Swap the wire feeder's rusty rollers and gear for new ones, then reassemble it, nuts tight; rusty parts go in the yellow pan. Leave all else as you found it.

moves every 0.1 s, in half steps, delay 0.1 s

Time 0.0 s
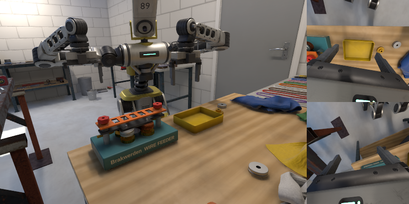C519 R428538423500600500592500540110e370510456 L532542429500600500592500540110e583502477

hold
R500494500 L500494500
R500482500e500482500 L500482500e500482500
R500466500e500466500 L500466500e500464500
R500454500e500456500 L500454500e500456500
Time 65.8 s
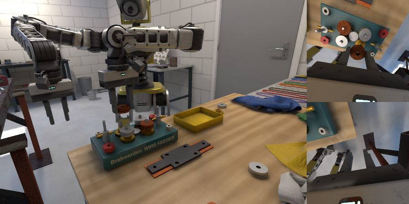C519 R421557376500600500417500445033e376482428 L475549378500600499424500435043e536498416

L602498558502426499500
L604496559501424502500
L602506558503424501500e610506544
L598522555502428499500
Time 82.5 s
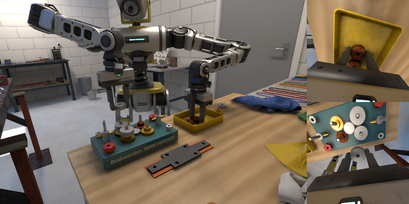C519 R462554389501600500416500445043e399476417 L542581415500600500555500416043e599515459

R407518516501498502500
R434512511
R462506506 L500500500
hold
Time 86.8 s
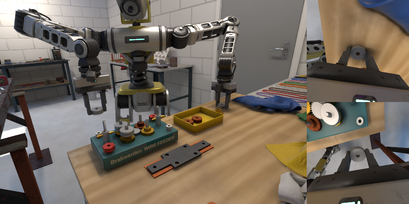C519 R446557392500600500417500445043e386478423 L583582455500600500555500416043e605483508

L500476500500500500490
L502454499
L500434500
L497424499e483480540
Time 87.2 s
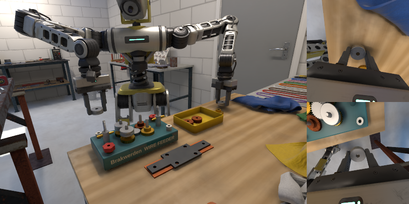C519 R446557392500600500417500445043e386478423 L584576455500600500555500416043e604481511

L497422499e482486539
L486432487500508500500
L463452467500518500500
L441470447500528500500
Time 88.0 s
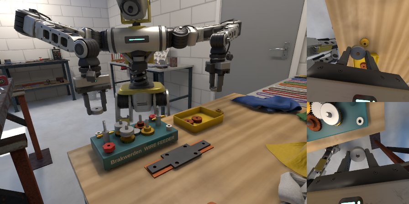C519 R446557392500600500417500445043e386478423 L567555441500600500529500404043e608489499

L412490426498542501500
L413490423498542501500e467562366
L414488425500542500500
L412488426500542500500
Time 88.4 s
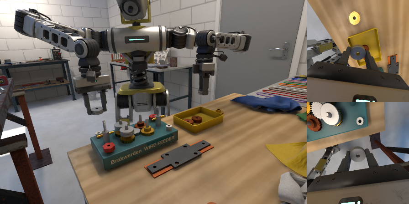C519 R446557392500600500417500445043e386478423 L548553424500600500498500400043e604506469

L412490426498542501500
L412490426498542501500
L412488426498542501500e426484408
L414488425500542500500e424476418
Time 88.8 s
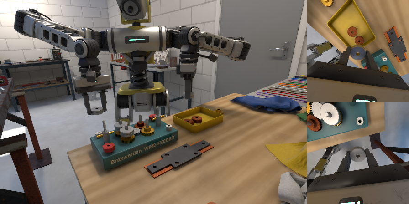C519 R446557392500600500417500445043e386478423 L529551408500600500466500406043e590512444

L414488425498542501500e418484428
L412490426499542503500e413488437
L414488425499542503500
L415496427498542501500
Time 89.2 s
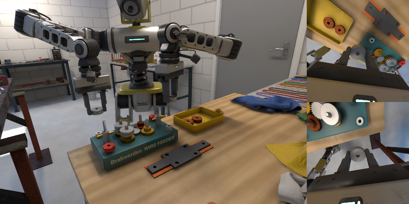C519 R446557392500600500417500445043e386478423 L508548390500600501435501424043e566507424

L418510428498542501500
L435526443498532501500
L464540469498518501500
L489538488
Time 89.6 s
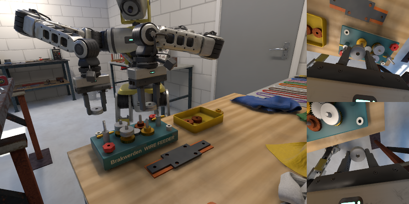C519 R446557392500600500417500445043e386478423 L492552377501600500417501444043e549507419

L498520496
hold
hold
hold
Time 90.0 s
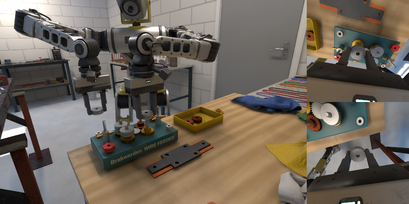C519 R446557392500600500417500445043e386478423 L492556376500600500417500445043e549508419

hold
L500506500500502500500
L500516500
L501526502
L501532502501500502500
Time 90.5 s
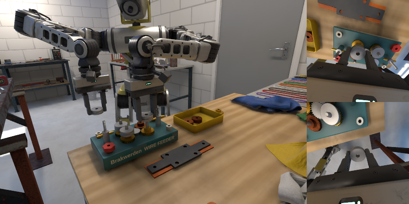C519 R446557392500600500417500445043e386478423 L492558376500600500416500445043e549509419

L500534500
L500530500
L500518500
hold
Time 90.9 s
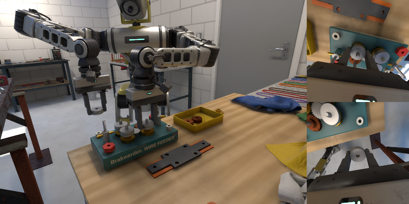C519 R446557392500600500417500445043e386478423 L492565376499600500416500445043e549513420

hold
L500504500500500500510
hold
hold
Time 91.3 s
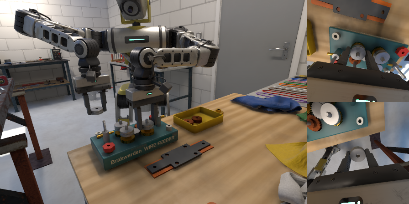C519 R446557392500600500417500445043e386478423 L492565376499600500416500445053e549513420

hold
L500496500
L500484500
L500470500
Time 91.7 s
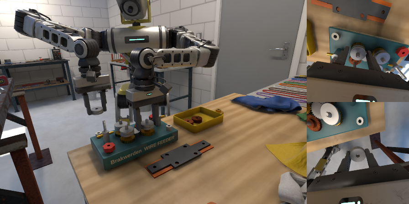C519 R446557392500600500417500445043e386478423 L492565376499600500416500445053e549513420

L494458510
L487454522
L474474538
L467502549e498504501
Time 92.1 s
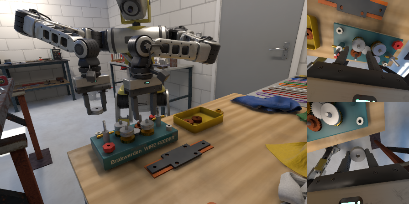C519 R446557392500600500417500445043e386478423 L489556380499600500416499445053e549510419

L476536537e497518504
L490554516e498524505
L497552504
L500538500
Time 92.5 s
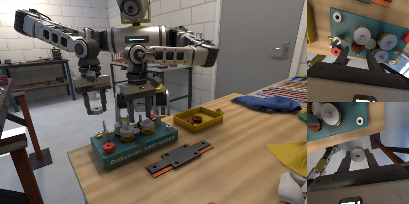C519 R446557392500600500417500445043e386478423 L485564385499600500416500445053e549513420

L500520500
hold
hold
hold
L500500500500500500460
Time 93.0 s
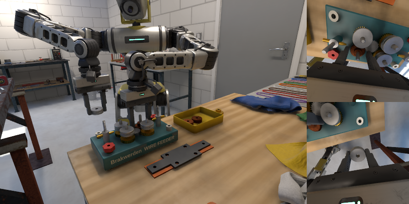C519 R446557392500600500417500445043e386478423 L485568385499600500416500445053e549515420

L500500500500500500460
L500500500500500500460
hold
L500490500
L500474500
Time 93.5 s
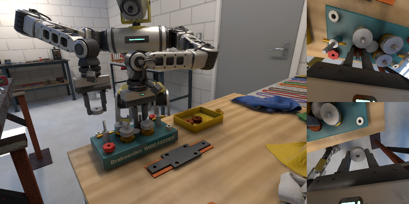C519 R446557392500600500417500445043e386478423 L485568385499600500416500445023e549515420

L500448500
L500424500
L504416503500498500500
L509408504499494498500
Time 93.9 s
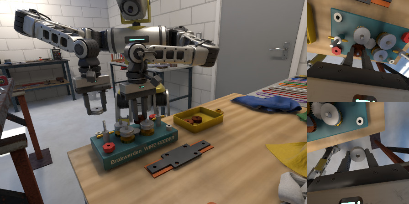C519 R446557392500600500417500445043e386478423 L485558385499600500416500445023e549510419

L534424518499478498500e532464501
L567462540500454500500e577476519
L594490551501440502500e601490534
L601504556503434501500e602506546
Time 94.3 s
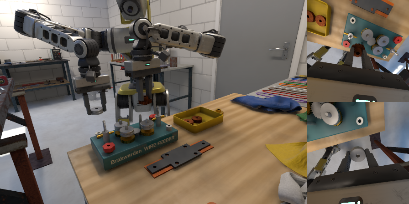C519 R446557392500600500417500445043e386478423 L496544391499600499432499427023e563504422

L599520557504434498500e595516554
L595534554502434499500e591518563
L595542554502434499500e589516573
L597544554502436499500e586516584
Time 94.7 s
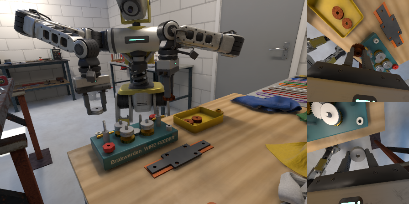C519 R446557392500600500417500445043e385478423 L514548401499600499468499405023e579507432

L595542554502436499500e578512590
L595540554500436500500e571504599
L594540553500436500500e566496606
L594540553502436499500
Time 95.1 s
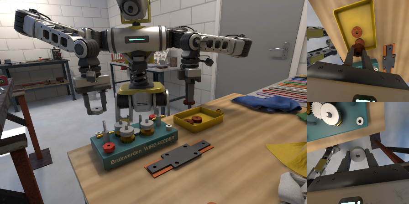C519 R446557392500600500417500445043e386478423 L538558414500600499523499403023e600508458

L578538543502448499500
L549532529500468500500
L523522515500484500500
hold
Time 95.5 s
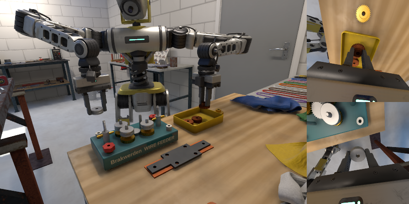C519 R446557392500600500417500445043e386478423 L552566422500600499553499415023e605506472

L502502499
hold
L500498500
hold
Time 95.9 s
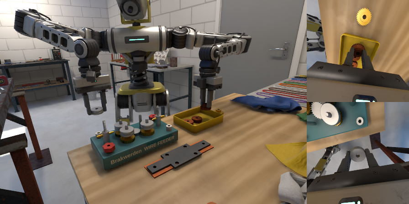C519 R446557392500600500417500445043e386478423 L553567422500600500554500416023e605506472

hold
hold
L500514500
L500528500
L501540502
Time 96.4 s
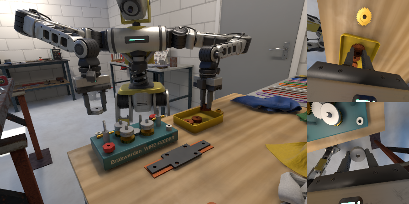C519 R446557392500600500417500445043e386478423 L553569422500600500554500416023e605506472

L499544503
L500538500
L500524500
L500512500
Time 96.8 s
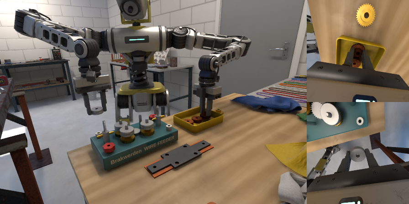C519 R446557392500600500417500445043e386478423 L553578422500600500554500416023e605509471

hold
hold
L500508500500500500521
hold
hold
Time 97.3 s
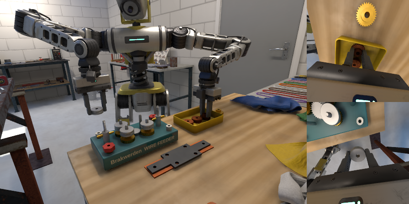C519 R446557392500600500417500445043e386478423 L553578422500600499554500416025e605509471

hold
L501498502
L501484502
L505464504
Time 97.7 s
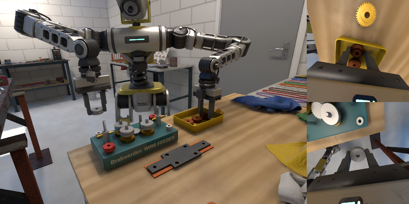C519 R446557392500600500417500445043e386478423 L553578423500600500554500416044e605509471

L514452511
L536458526
L563478544
L572496553502498499500
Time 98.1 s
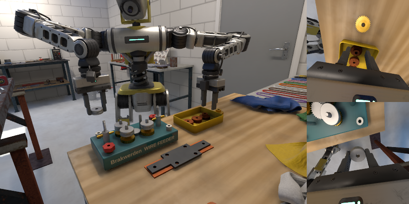C519 R446557392500600500417500445043e386478423 L559569426500600499554499416044e607504477

L566506549
L547514534
L522520516
L506518504
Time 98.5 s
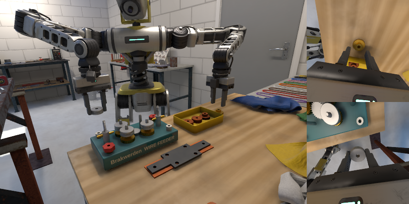C519 R446557392500600500417500445043e386478423 L571571436500600500555500416044e609495492

hold
L500502500
hold
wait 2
L502514499
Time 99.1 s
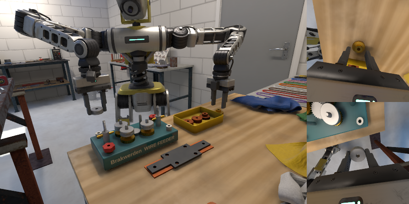C519 R446557392500600500417500445043e386478423 L571573436500600500555500416044e609495492

L504526498
L502528499499500503500
L502524499
L500514500
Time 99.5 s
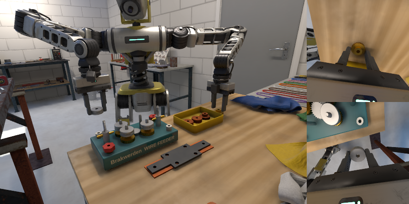C519 R446557392500600500417500445043e386478423 L572577435500600500555500416044e609496491

hold
hold
hold
L500500500500500500460
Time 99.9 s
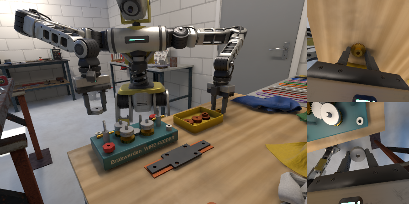C519 R446557392500600500417500445043e386478423 L572579435499600500555500416044e609496491

L500500500500500500460
L500500500500500500477
hold
R494498496 L500492500
R482498487 L500476500
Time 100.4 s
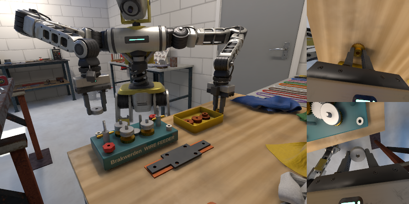C519 R446557392500600500417500445043e385478423 L572579435499600500555500416023e609496491

R473500482 L493458495500496500500
R470500482 L480444488500490500500
R477500485e490496507 L458444475500478500500
R489498492 L430456460502464499500
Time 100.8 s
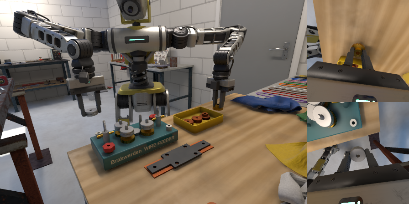C519 R442557389500600500417500445043e383479424 L570571434499600500558500418023e609495492

L413466448502454499500
L406468445500450500500e476546388
L405468446498450501500
L406468445500450500500
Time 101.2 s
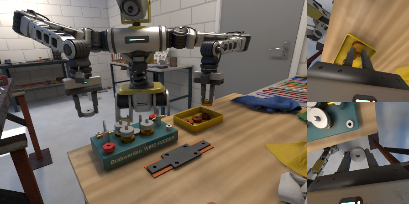C519 R440557388500600500417500445043e383478425 L552562424500600500580500441023e606505472

L406468445500450500500
L405468446500450500500
L405468446498450501500
L405466446498450501500e420498410
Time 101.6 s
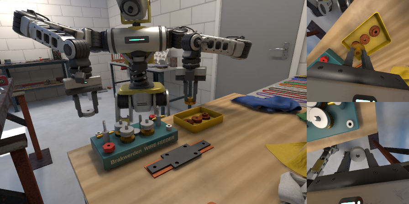C519 R440557388500600500417500445043e383478425 L529555410500600500598500479023e589512443

L405466446498450501500e420476418
L407468446500450500500e417466426
L407470446500450500500e415460436
L407472446498452501500e411460445
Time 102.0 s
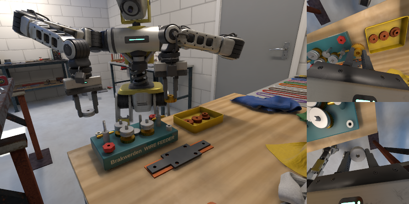C519 R440557388500600500417500445043e383478425 L511548400500600500599500512023e575508429

L410490447498454501500
L415520452498456501500
L433540460498464501500
L460542475498478501500
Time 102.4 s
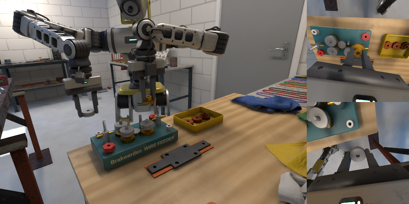C519 R440557388500600500417500445043e383478425 L491547389501600500589499545023e555503419

L483530489498490501500
hold
L500504500
L500500500
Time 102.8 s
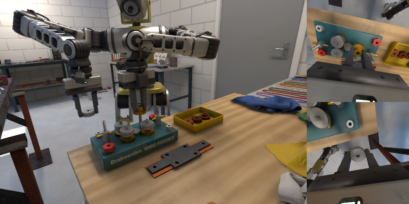C519 R440557388500600500417500445043e383478425 L485553385501600500584500555023e549506418

hold
hold
L500506500501500502500
L502514499499498503500
L502524499
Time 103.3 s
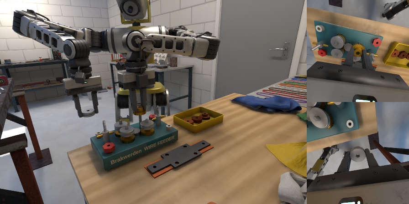C519 R440557388500600500417500445043e383478425 L485554385500600500584500554023e549507418

L501532502
L500544500
L500550500
L500544500
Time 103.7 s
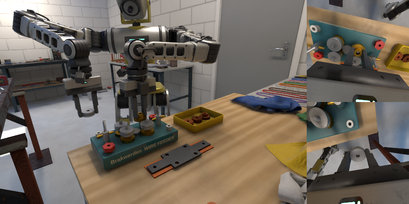C519 R440557388500600500417500445043e383478425 L485563385499600499583501555023e549512420

L500530500
L500516500
hold
hold
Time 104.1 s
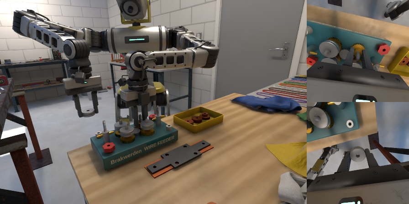C519 R440557388500600500417500445043e383478425 L485568385499600499583501555023e549514420

L500504500500500500539
hold
hold
hold
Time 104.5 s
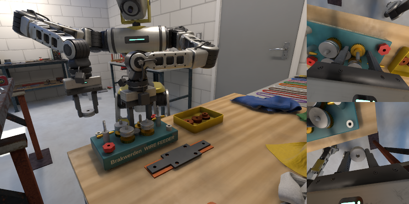C519 R440557388500600500417500445043e383478425 L485568385500600499583501555062e549514420

L501498502
L501486502
L500468500e502478495
L499444498
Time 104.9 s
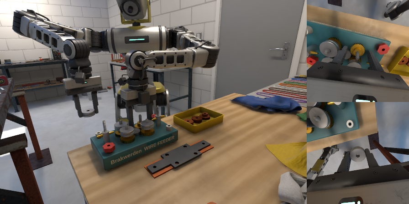C519 R440557388500600500417500445043e383478425 L485566386499600499583501555062e549514420

L502430499500502500500
L506430495500508500500
L516440487502520499500
L535468468502552499500
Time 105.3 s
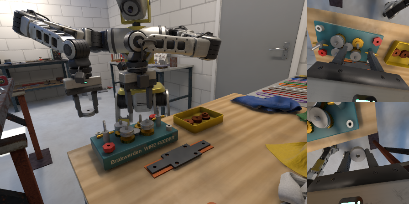C519 R440557388500600500417500445043e383478425 L487551384499600500587501549062e550505418

L558498450500582500500
L568520440500594500500
R503500501 L570530439500600500500e521494505
R516498501 L570536439500602500500
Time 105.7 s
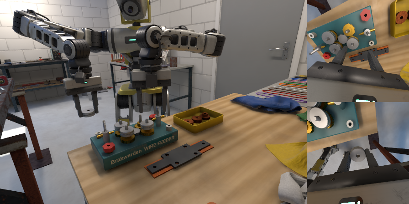C519 R440557388500600500417500445043e383478425 L499552374499600500600501494062e554504419

R538496499 L570536439500600500500
R570494496 L564542445499592498500
R597494495 L554546452499582498500
R612492494 L537554467500556500500
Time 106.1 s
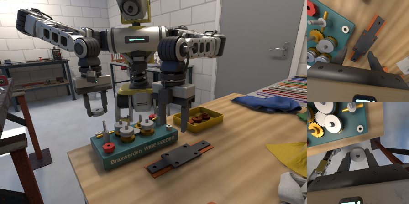C519 R451556387500600500417500445043e389478421 L513561361500600501572501430062e555505420

R616490494 L520562483500532500500
R616490494e602500475 L507560492497514499500
R610492495e599502483 L502552499
R580500497e571508490 L500530500
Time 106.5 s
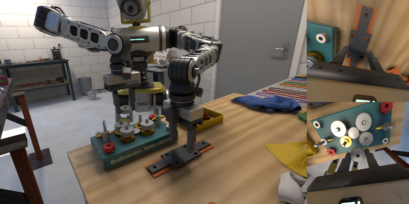C519 R476555386500600500417500445043e410478414 L517574357500600501555500417062e552510420

R545508500499500498500e540510495 L498508501500500500500
R517508498 L498498501
hold
hold
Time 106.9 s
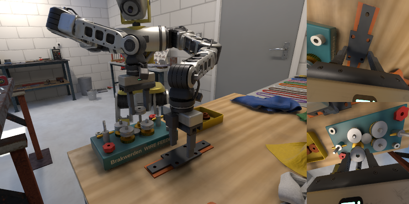C519 R485556386500600500417500445043e421480412 L517576358500600501555500417062e551512420

L500500500
hold
hold
L500500500500500500524
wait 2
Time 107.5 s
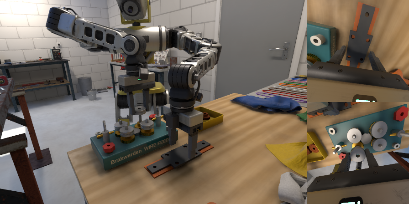C519 R485556386500600500417500445043e421480412 L517576358500600501555500417084e551512420

hold
L500506500
L497518499
L497526499498500501500
L500526500
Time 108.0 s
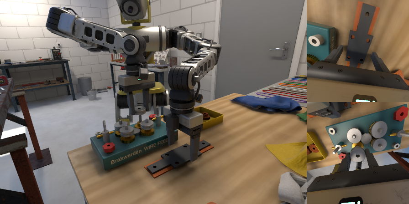C519 R485556386500600500417500445043e421480412 L517578357500600501555500417086e551513420

L503516501
L500508500
hold
L500500500
